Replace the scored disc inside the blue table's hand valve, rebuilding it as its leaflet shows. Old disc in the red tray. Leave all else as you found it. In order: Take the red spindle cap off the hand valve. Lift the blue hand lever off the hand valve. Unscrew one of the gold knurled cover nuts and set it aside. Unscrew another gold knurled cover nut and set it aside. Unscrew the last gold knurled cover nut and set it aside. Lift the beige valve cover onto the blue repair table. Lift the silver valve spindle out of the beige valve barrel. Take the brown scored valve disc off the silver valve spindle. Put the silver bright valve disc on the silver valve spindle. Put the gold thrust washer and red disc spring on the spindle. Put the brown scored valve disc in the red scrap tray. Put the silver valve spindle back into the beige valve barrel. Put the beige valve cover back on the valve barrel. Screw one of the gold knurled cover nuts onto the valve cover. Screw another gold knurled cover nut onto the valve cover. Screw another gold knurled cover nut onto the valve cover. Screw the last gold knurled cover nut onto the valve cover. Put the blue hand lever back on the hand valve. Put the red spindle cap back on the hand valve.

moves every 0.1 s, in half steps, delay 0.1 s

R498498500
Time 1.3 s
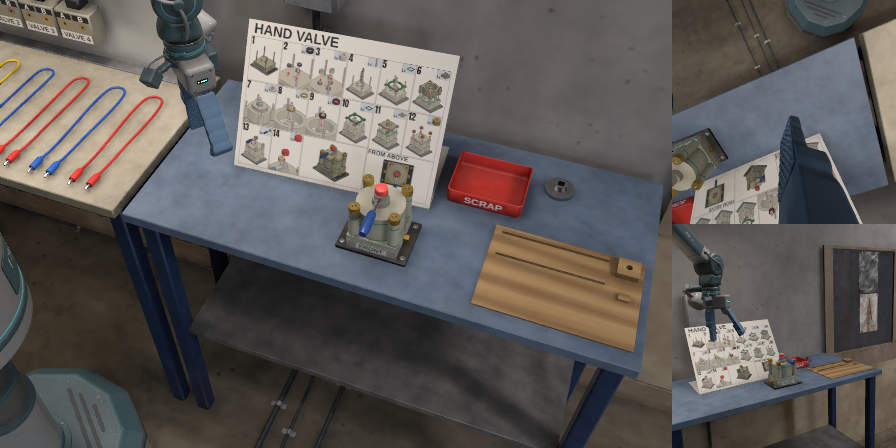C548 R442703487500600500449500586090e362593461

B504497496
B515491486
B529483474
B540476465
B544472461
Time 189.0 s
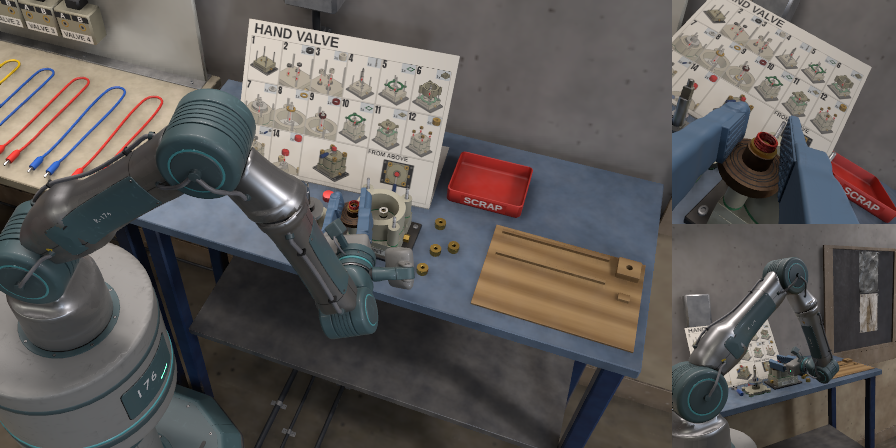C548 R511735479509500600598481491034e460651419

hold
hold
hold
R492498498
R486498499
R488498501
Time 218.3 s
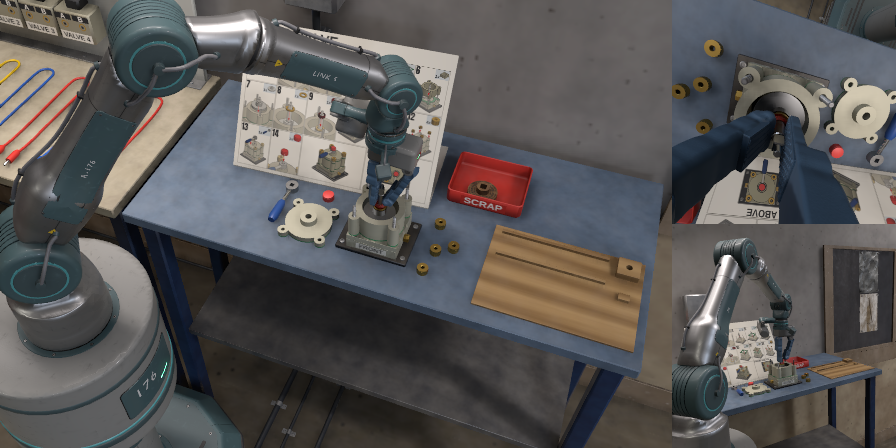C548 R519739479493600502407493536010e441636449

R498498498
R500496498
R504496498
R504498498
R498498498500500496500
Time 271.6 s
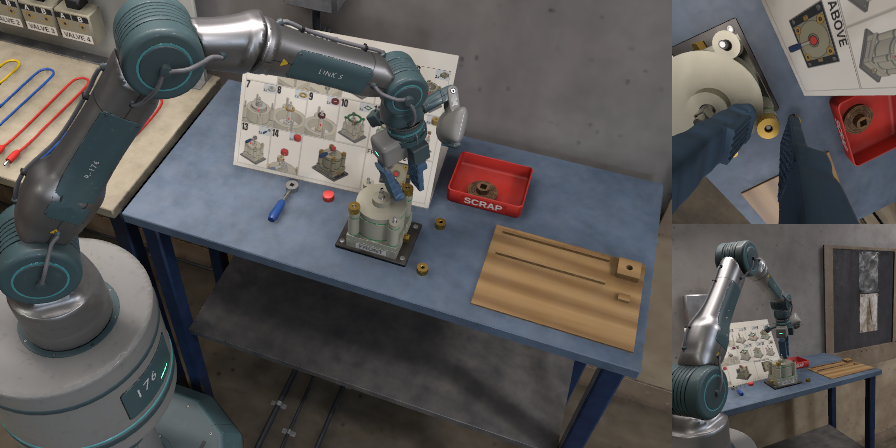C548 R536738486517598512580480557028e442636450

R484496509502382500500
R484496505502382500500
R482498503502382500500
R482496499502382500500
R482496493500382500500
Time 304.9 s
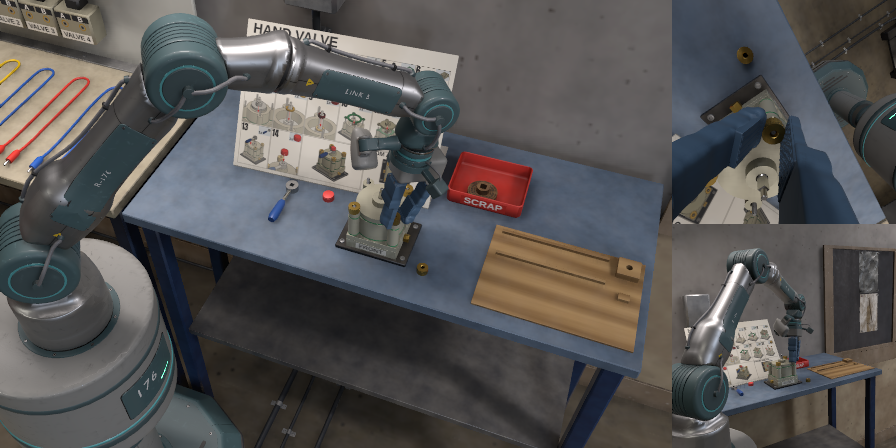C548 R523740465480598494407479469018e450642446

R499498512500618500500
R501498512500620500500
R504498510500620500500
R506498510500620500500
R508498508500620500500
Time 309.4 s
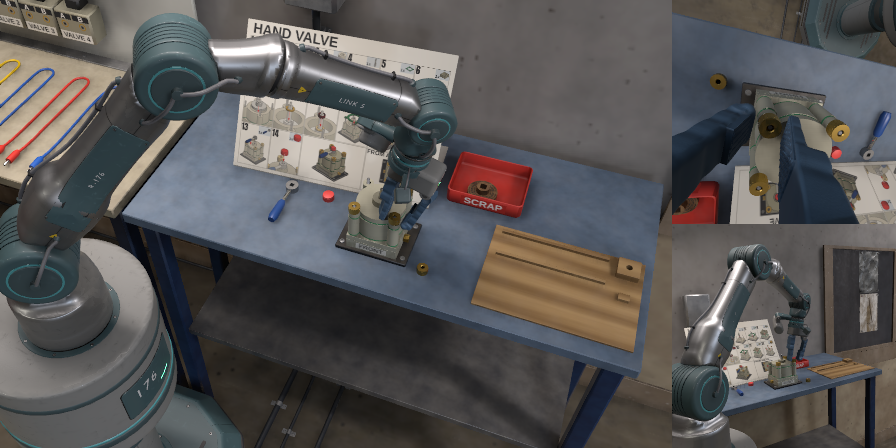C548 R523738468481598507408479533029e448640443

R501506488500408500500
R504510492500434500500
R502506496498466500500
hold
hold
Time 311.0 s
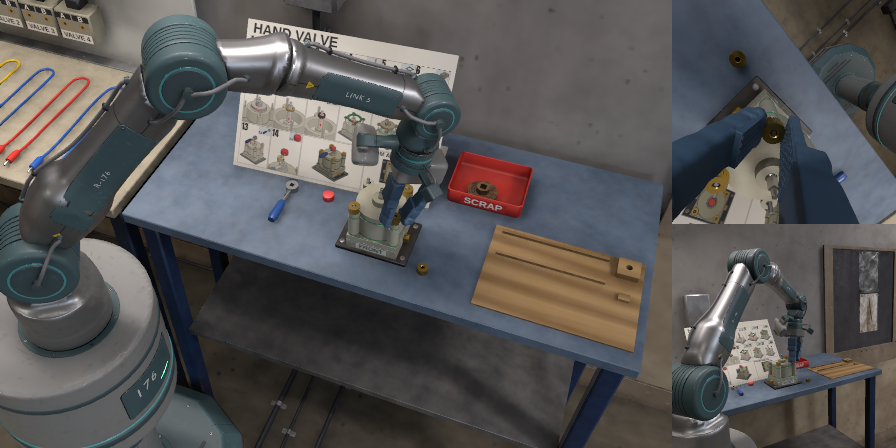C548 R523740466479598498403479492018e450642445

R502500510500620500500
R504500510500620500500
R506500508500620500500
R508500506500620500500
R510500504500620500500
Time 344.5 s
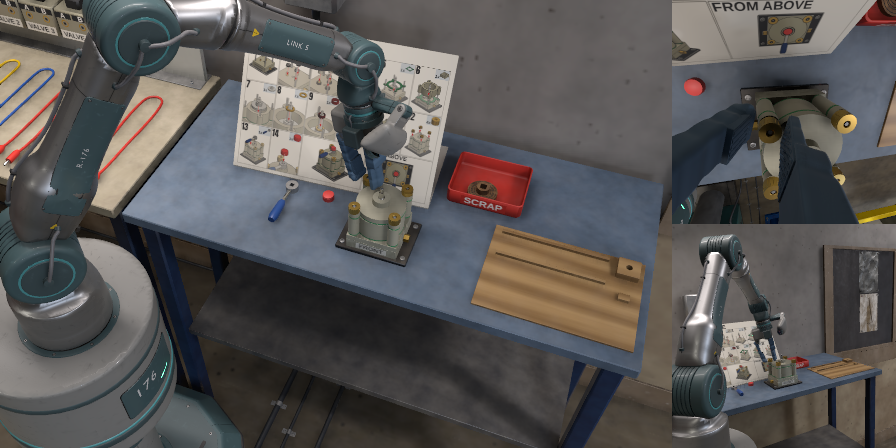C548 R518739489516598488579479443028e432632456

R501496512502388500500
R499496514500386498500
R497496514502386498500
R493496514502388500500
R488496511502390500500
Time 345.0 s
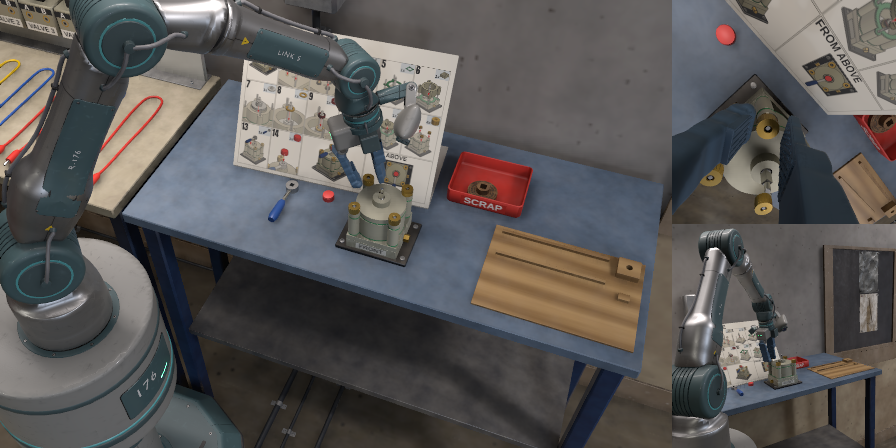C548 R519738492520598506593479531028e430629451

R486496511502388500500
R486496509502386500500
R484496507502382500500
R482498501502380500500
R480496497502380500500
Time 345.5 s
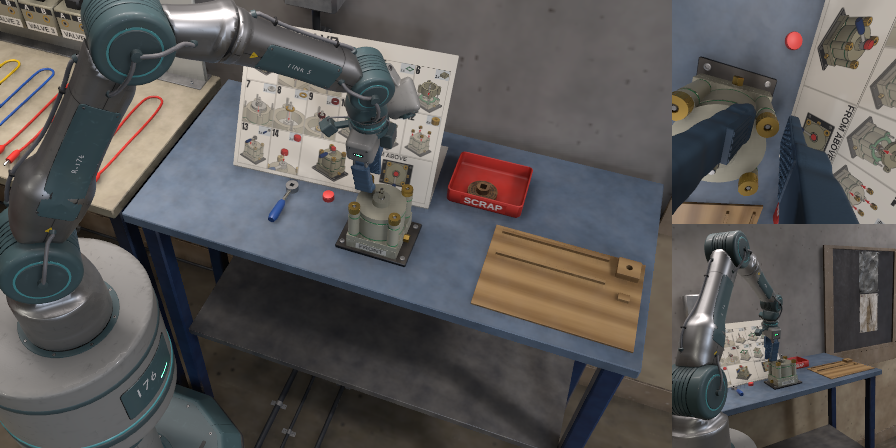C548 R516738495504598520521480596028e434631450

R482496495500382500500
R484496493500382500500
R485498489500380500500
R487498487500380500500
R489498484500382502500
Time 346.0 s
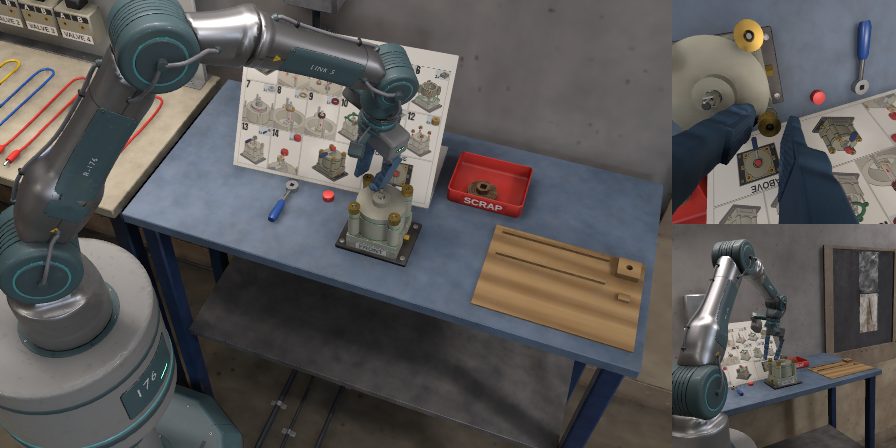C548 R512738493485598513426480564028e441636452

R493496482500382502500
R497496482500382500500
R499496484500382500500
R503500486500390500500
R506508490500410500500
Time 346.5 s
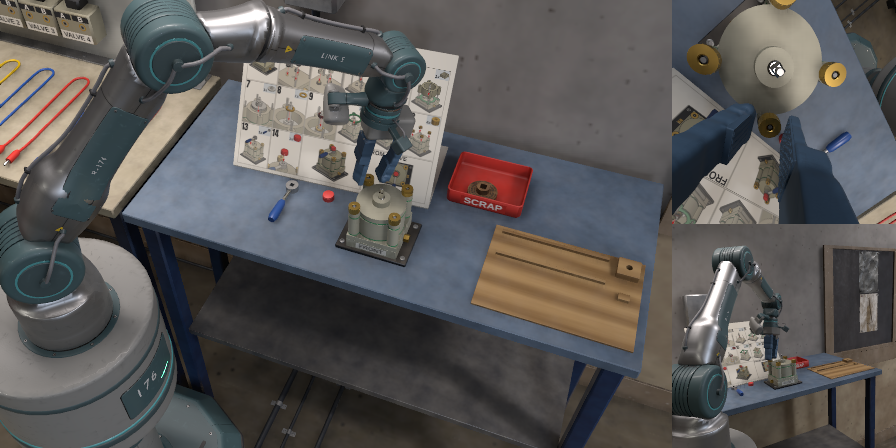C548 R512737489481598493409480464028e443639457

R506512494498438500500
R502506498498470500500
hold
R498496498
hold
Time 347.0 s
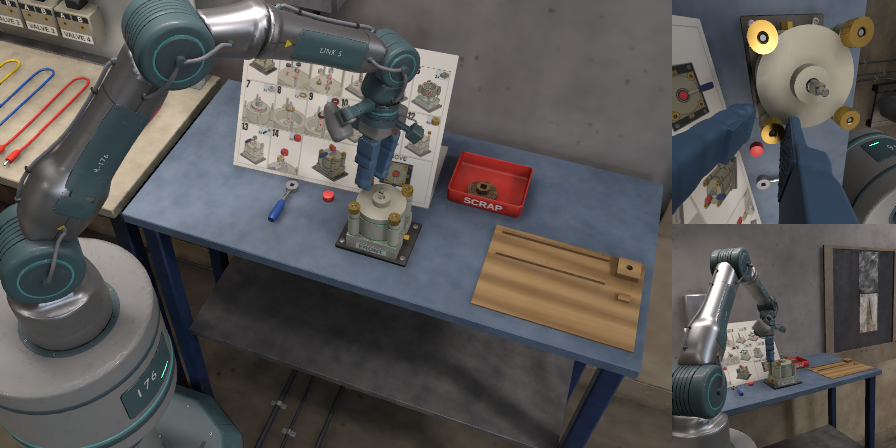C548 R513739488486598484436479426028e443640459

R498498498500502500471
hold
hold
R496496498
R494496500500520498500
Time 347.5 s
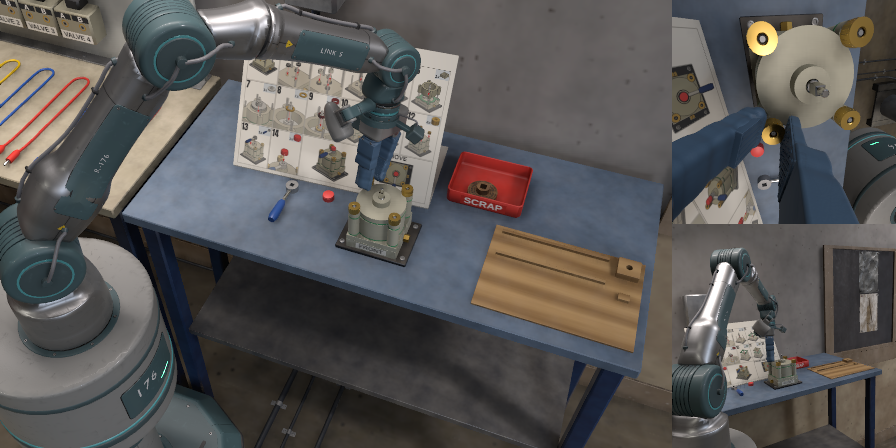C548 R513740488486598484435479427018e443640459

R492496504500566498500
R490496508500602500500
R492496510500616500500
R495496512500618500500
R499496512500618500500
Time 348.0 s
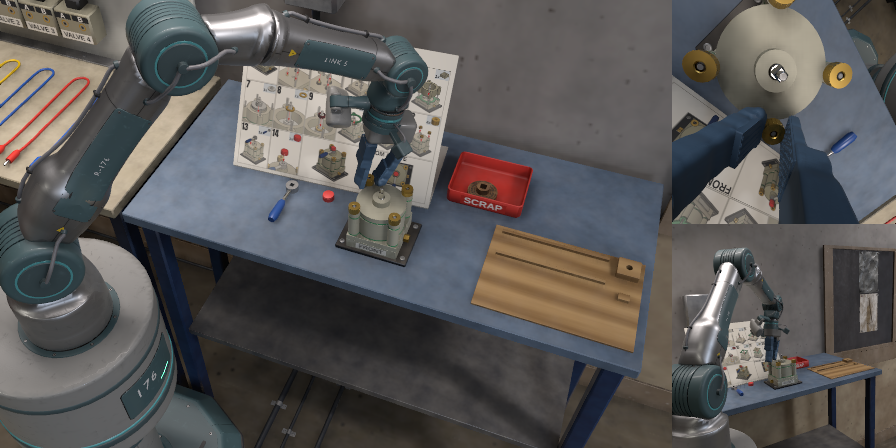C548 R512740490479598497403479489018e444640457

R501496512500618500500
R505496512500618498500
R506498510500616498500
R508498508500616500500
R510498506500618500500
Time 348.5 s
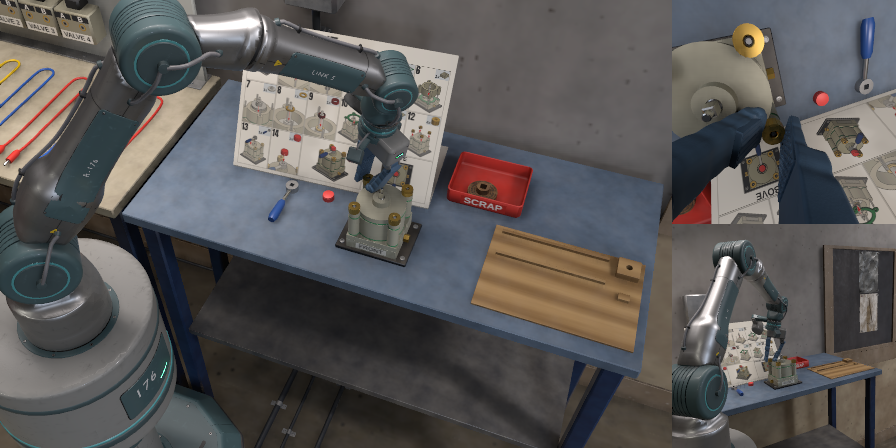C548 R513740493488598517444479580018e441636451

R512498503500618500500
R512498501500616500500
R514498497498616500500
R512500495498616500500
R512500491500612498500
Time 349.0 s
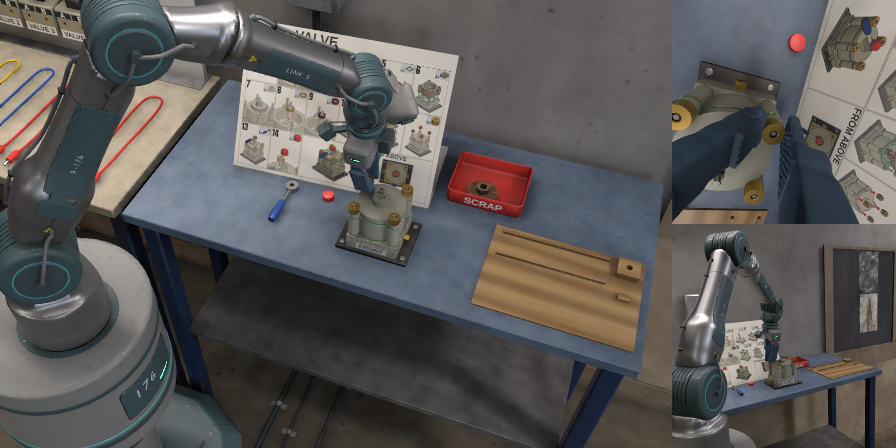C548 R516740493508598518543480588018e434631449

R510500490500608498500
R507500488498606498500
R505500488498606500500
R503500486500608500500
R501500486500612498500
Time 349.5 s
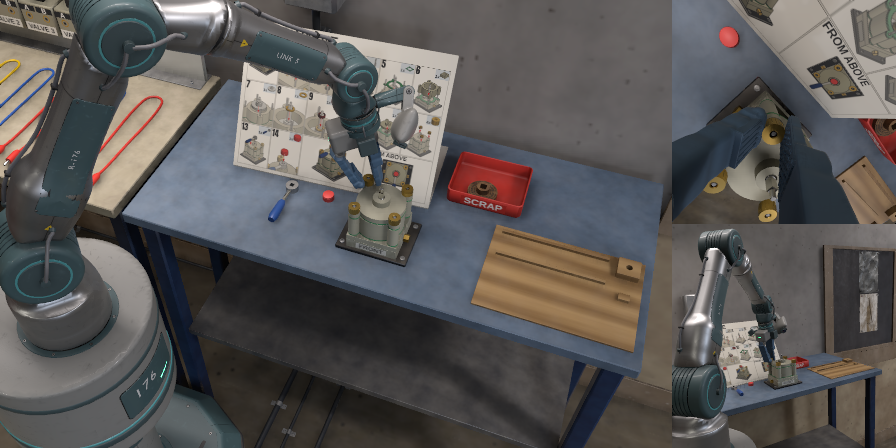C548 R518740491520598503597480512018e430630452

R497500484498614498500
R495500486498610500500
R496500490498574500500
R498500494498530498500
hold
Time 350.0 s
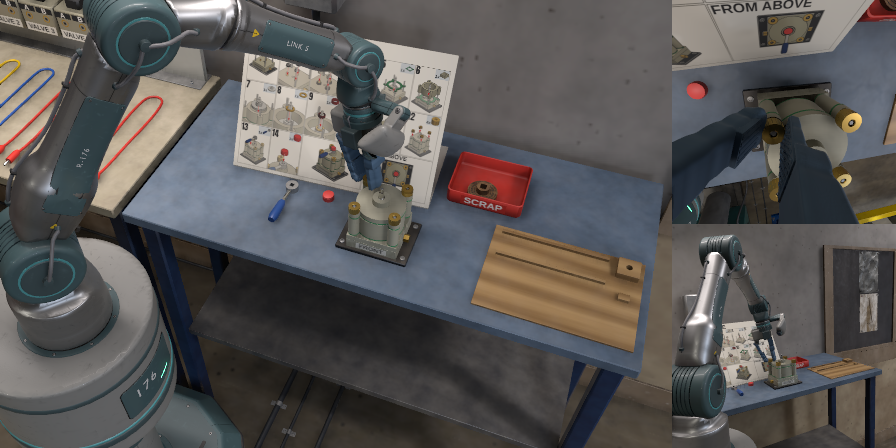C548 R517740489515598487574480435018e433632456

R500500496
R500500496498500500510
hold
hold
hold
R498496498500496498500
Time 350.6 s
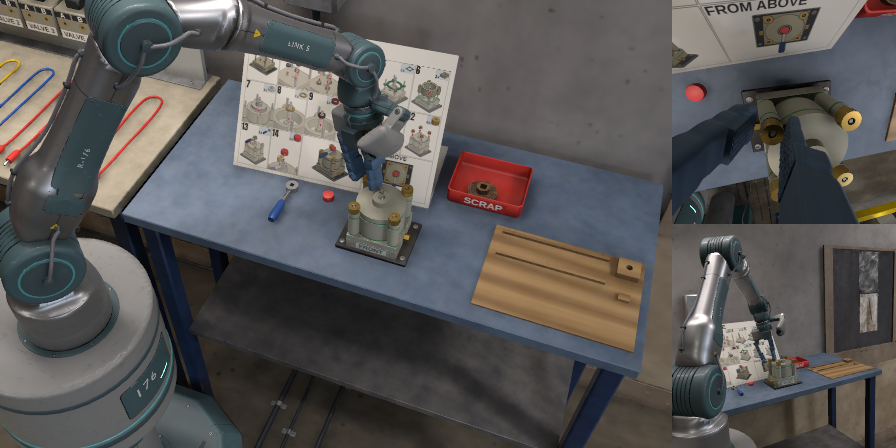C548 R518740489515598486573480435028e433633457

R500490498500484498500
R504484498500468500500
R506486502500434500500
R504492510500402500500
R501496514500386500500
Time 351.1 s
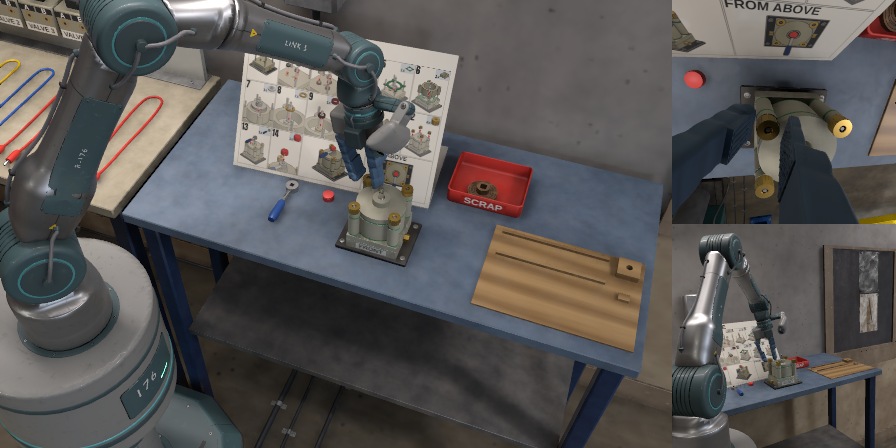C548 R519738489518598490587479455028e432631455

R499496514502386500500
R495496512502388500500
R493496512502390500500
R489496513502388500500
R486496511502388500500
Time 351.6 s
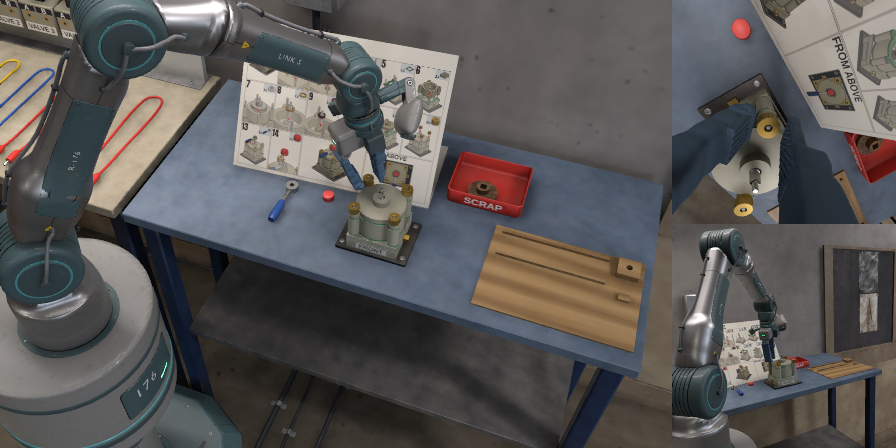C548 R518738493517598510584480550028e430629451

R486496507502386500500
R482496505502382500500
R482498503502380500500
R482496499502380500500
R482496495502380500500
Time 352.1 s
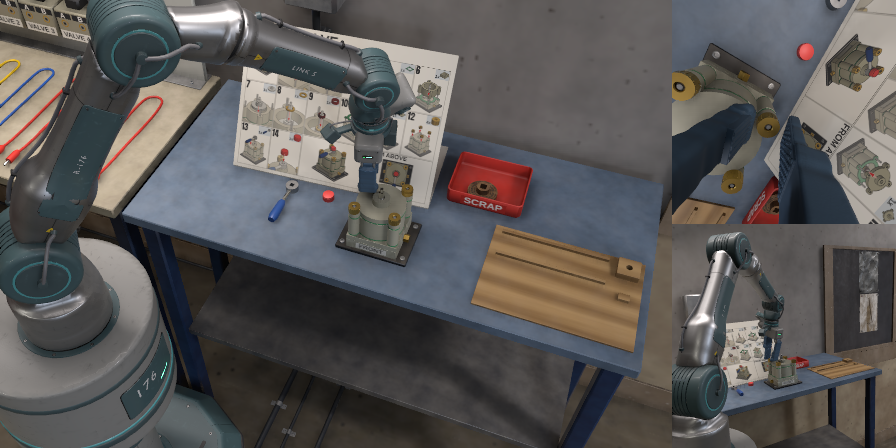C548 R515738495500598520498480598028e435632450

R484496491500382500500
R485498487500382500500
R487498487500380502500
R489498484500380502500
R493496482500382500500
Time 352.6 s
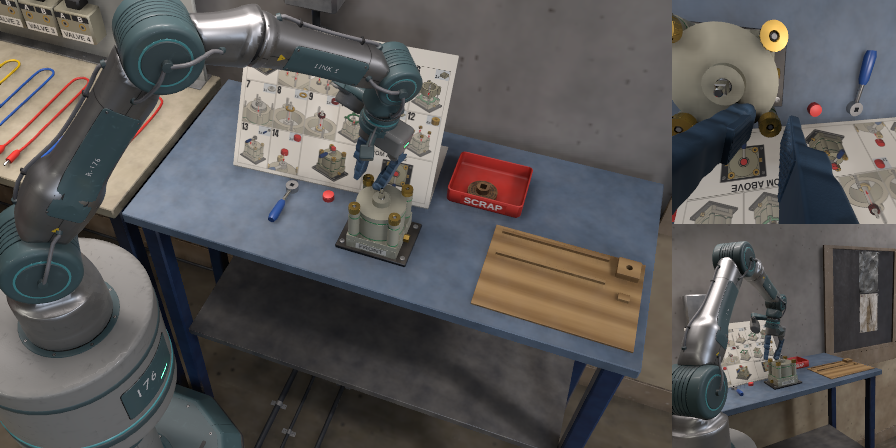C548 R512738492482598509413479544028e442637453

R497496482500382500500
R501496484500382500500
R505502486500392500500
R506508490500412500500
R504510496498442500500
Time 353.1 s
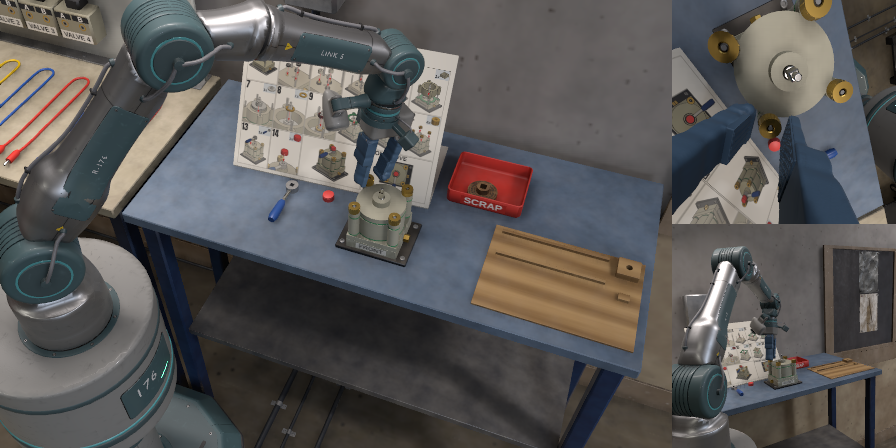C548 R512738489483598489418480446028e443639457

R502504498498474500500
hold
hold
hold
R498498500500500498471
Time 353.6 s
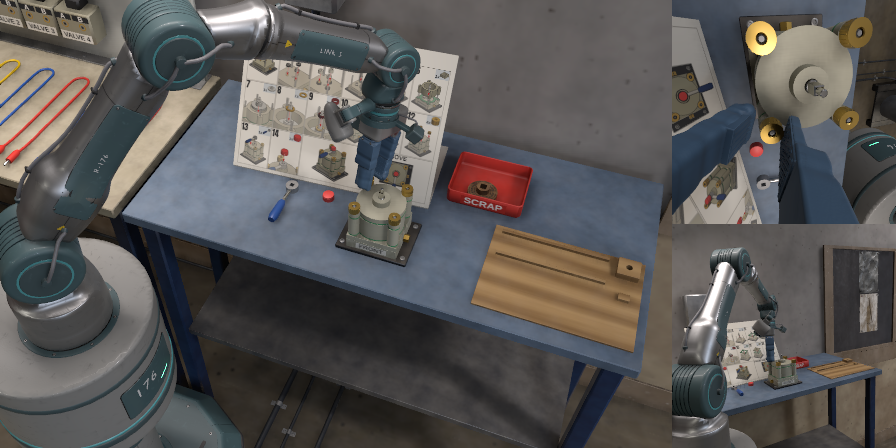C548 R513739488486598484436479427028e443640459

hold
hold
hold
R494496500500526500500
R490496504500570500500
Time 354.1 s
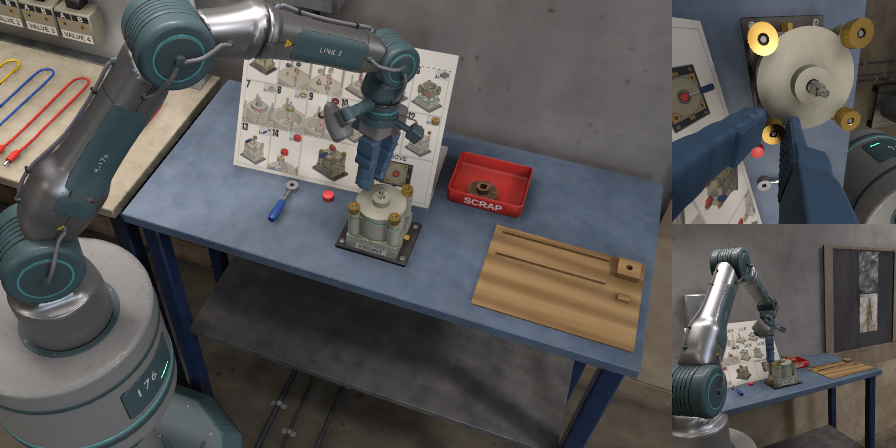C548 R513740488486598484434479428018e443640459

R490498506500602500500
R492498510500612500500
R494498510500612500500
R499498512500614500500
R501498512500614500500
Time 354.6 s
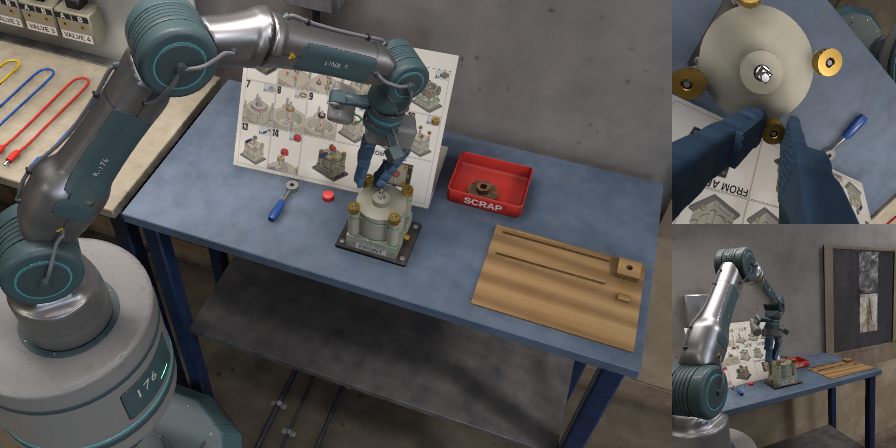C548 R512740491479598502403479509018e444640455

R503498512500614498500
R506498510500612498500
R508498510500612500500
R510500508500614500500
R512500503500614500500
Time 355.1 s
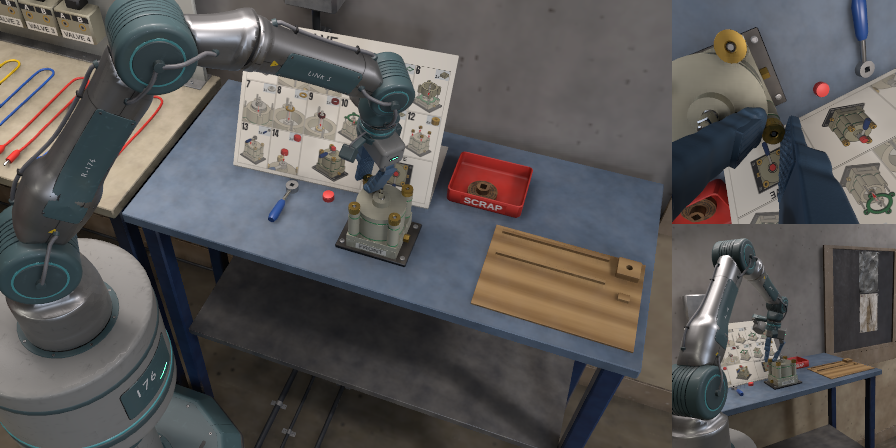C548 R513740493491598519458479588018e440635451

R512500501500614500500
R514500499498614500500
R514500495498612500500
R512500493498610498500
R510500492498608498500
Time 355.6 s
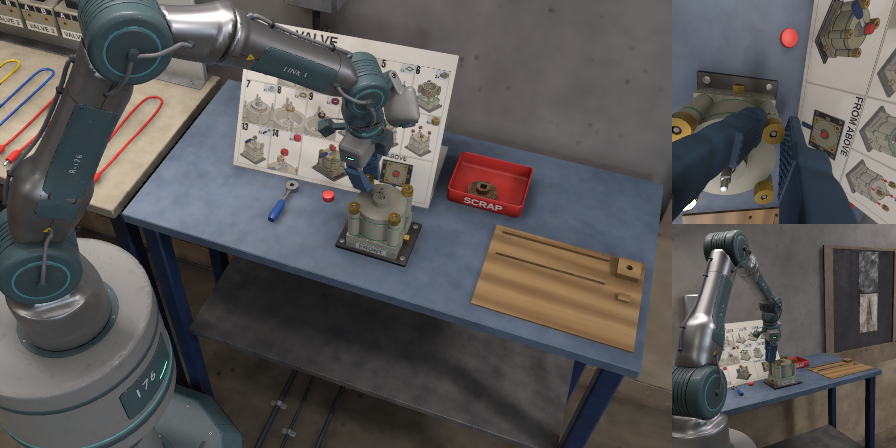C548 R516740493511598517555480581018e433631450

R510500490500608498500
R507500488500608498500
R503502486500608498500
R501502488500598498500
R500502492498558498500
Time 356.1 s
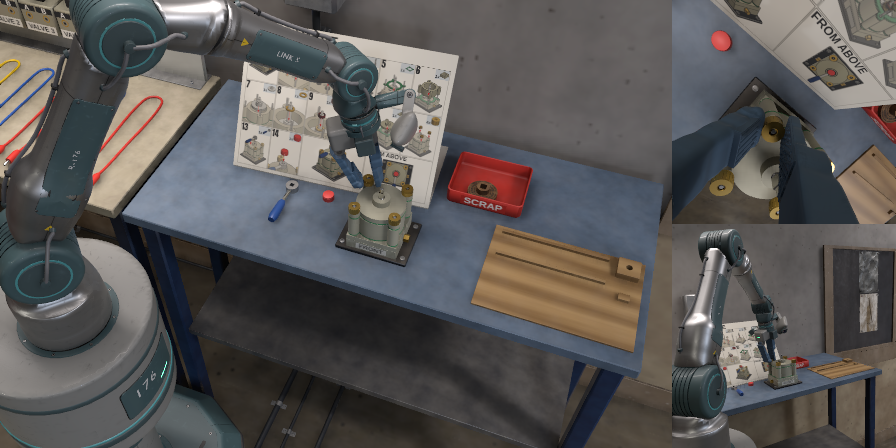C548 R518740491520598501598480501020e430630452

R500502496498520498500
hold
R502502498500500500500
hold
hold
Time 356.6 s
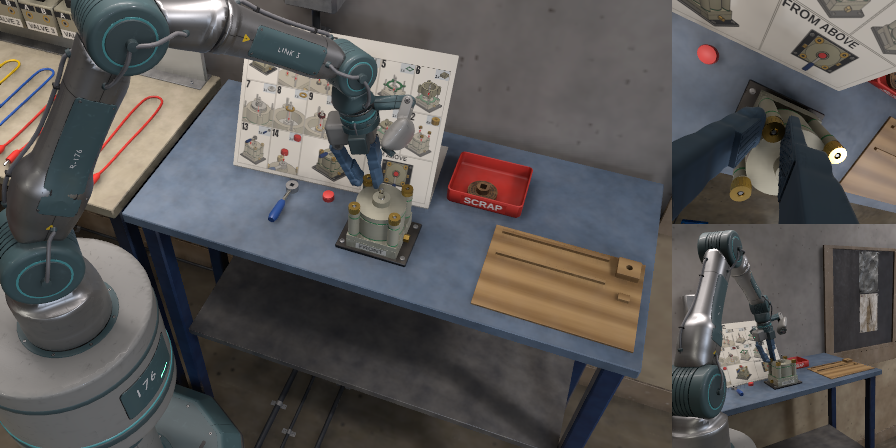C548 R518740490520598497597480484019e430630454

R502502498498498498510
hold
R500502498500498500500
R498498498
R498496498
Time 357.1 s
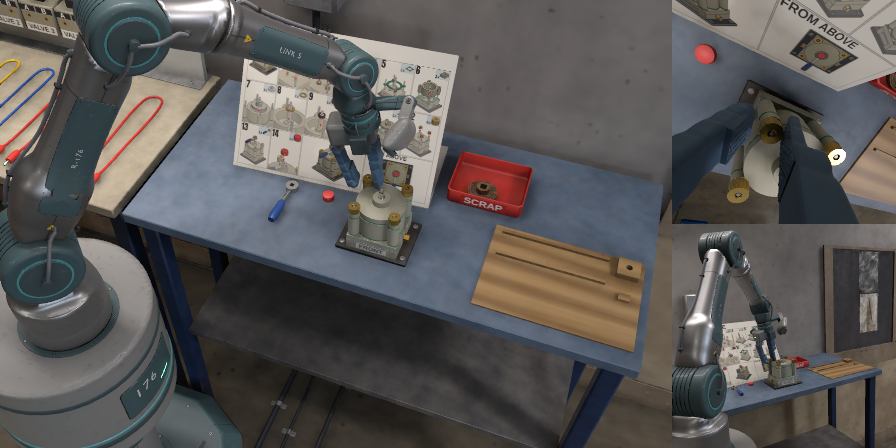C548 R518740490520598497597480485029e431630454

R500488498
R500476498
R498462498
R496454496500490500500
R494454494500462500500
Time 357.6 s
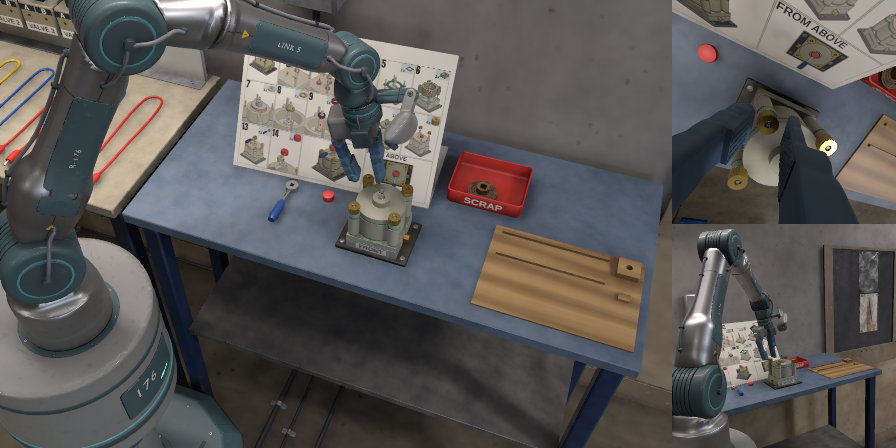C548 R519735490520598497597480486029e429630453

R491460488500432500500
R483470477500414500500
R476482465502408500500
R474492461502406500500
R472500459500406500500
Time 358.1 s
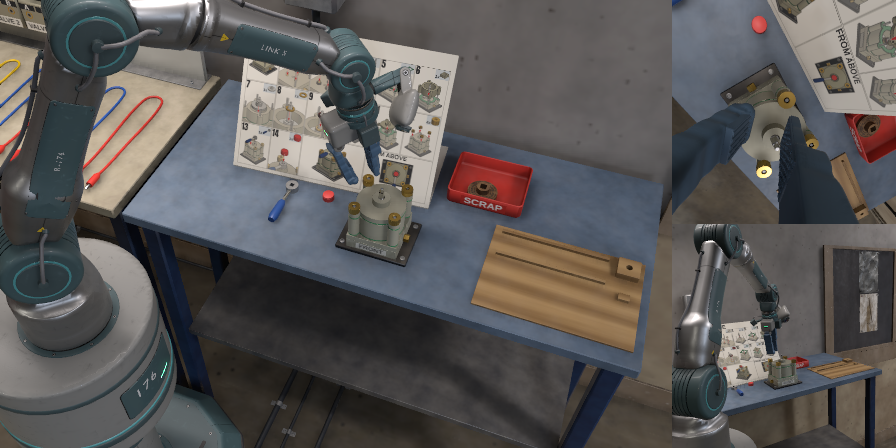C548 R515728485518598510585479549029e423625446

R472510461500406500500
R472518465502408500500
R479526477502418500500
R485530487500436500500
R492536496500464500500
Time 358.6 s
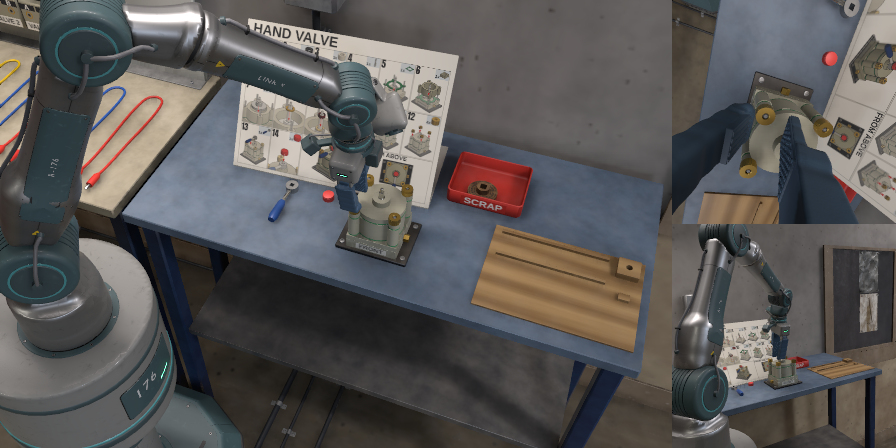C548 R510732476505598520525479594029e424624441

R496534498
R496526496
R496514496
R498504498
hold
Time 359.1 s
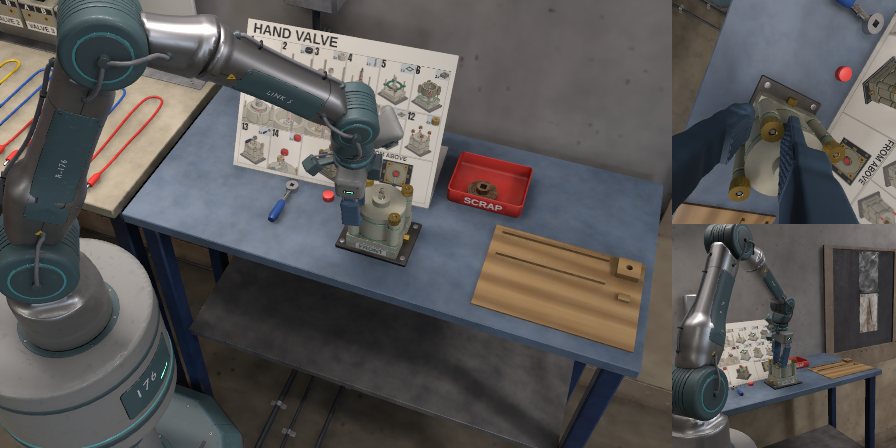C548 R509740476503598521516479596029e428626441

R498498498
hold
R498496498500500500471
hold
hold
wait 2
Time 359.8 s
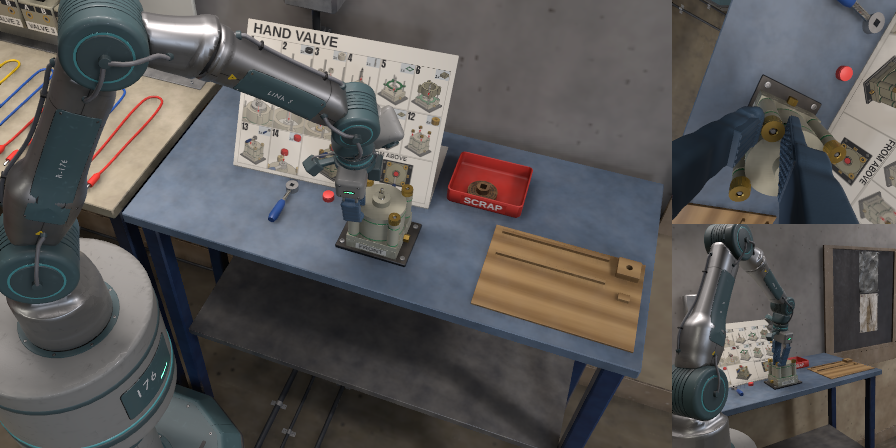C548 R509740476503598521516479597020e428627441

hold
R498498500500508500500
R498498498500528500500
R500500496500554500500
R502500494500578500500
